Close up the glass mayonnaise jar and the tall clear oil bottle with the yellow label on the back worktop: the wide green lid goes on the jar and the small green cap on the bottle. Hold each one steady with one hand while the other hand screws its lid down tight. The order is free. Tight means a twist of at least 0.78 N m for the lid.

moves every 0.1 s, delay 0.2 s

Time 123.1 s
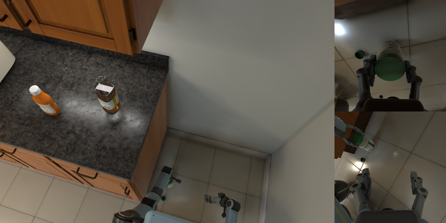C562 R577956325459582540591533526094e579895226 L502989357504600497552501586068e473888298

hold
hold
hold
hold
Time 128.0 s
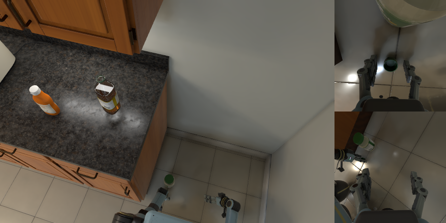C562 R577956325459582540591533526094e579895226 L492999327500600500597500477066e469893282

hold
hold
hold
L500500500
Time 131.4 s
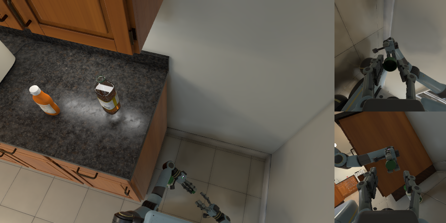C562 R554939319429465561542548577066e577896239 L544934328572534439541409497036e475889294

R488492513
R487491514
R487491513
R488493511
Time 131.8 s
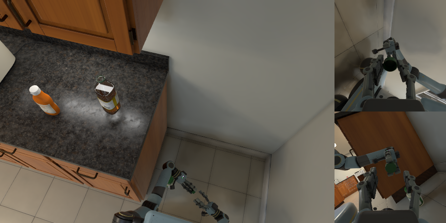C562 R551937323429465561542548577066e574896239 L544934328572534439541409497036e475889294

R490495509
R493496506
R495497503
R498499501
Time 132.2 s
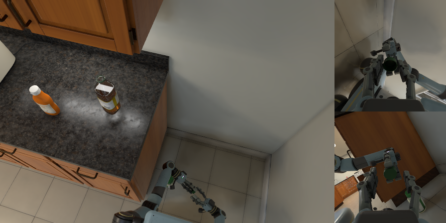C562 R546934328429465561542548577066e571896240 L544934328572534439541409497036e475889294

hold
hold
R501499500
R502499500500499500460
R501499500500499500460
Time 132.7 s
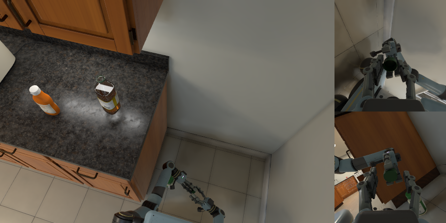C562 R545933328429465561542548577066e570896240 L544934328572534439541409497036e475889294

R500500500500500500460
hold
hold
hold
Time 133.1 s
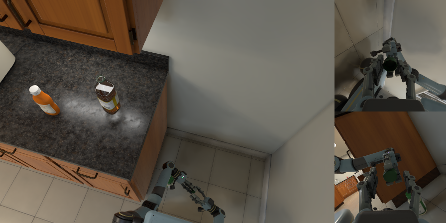C562 R545933329429465561542549577066e570896240 L544934328572534439541409497036e475889294

R500499500500500499466
hold
hold
hold
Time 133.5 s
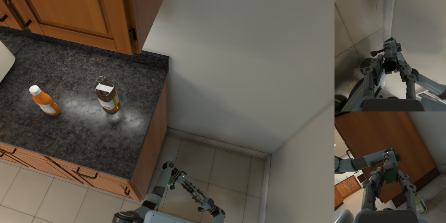C562 R545933329428466561542548577035e570896240 L544934328572534439541409497036e475889294

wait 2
L499500500500500500540
L499500500500500500540
L500500500500500501540
L500499500500500501540
